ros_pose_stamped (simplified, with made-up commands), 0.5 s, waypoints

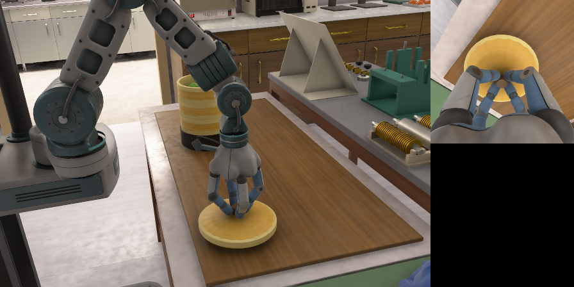R 426 -201 785, 0 0 -100, 100 -1 0, 18, tips 0 -19 156, 17 0 157, 0 18 157, -20 0 157. Base. Camera 215 -960 1306, 20 89 -42, 97 -24 -5
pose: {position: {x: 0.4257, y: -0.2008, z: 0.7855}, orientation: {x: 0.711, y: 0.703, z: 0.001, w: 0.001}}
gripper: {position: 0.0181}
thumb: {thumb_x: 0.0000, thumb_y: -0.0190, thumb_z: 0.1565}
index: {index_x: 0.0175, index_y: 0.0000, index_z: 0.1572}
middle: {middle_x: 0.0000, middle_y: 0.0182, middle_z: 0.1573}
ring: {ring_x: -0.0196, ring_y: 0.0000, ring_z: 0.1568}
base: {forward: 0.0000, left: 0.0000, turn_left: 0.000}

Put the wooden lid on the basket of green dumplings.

pose: {position: {x: 0.4341, y: -0.1209, z: 0.8512}, orientation: {x: 0.710, y: 0.704, z: 0.000, w: 0.001}}
gripper: {position: 0.0030}
thumb: {thumb_x: 0.0000, thumb_y: -0.0069, thumb_z: 0.1504}
index: {index_x: -0.0036, index_y: 0.0000, index_z: 0.1452}
middle: {middle_x: 0.0000, middle_y: -0.0029, middle_z: 0.1452}
ring: {ring_x: 0.0005, ring_y: 0.0000, ring_z: 0.1458}
base: {forward: 0.0000, left: 0.0000, turn_left: 0.001}
